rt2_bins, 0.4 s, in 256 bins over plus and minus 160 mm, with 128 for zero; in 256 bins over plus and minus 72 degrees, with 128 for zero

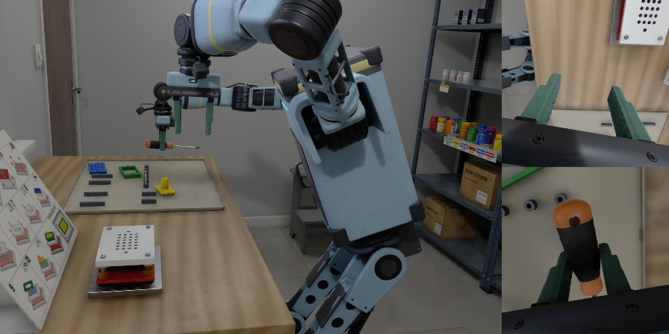R 562 -470 84, 1 5 -100, 21 -98 -5, 32. L 381 246 295, 1 0 -100, 100 -1 1, 56. Base. Camera 288 1273 491, -4 -96 -26, -100 3 5

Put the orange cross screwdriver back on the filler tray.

0 130 110 90 125 130 125 221 128 128 128 128 128 128 126 128 128 128
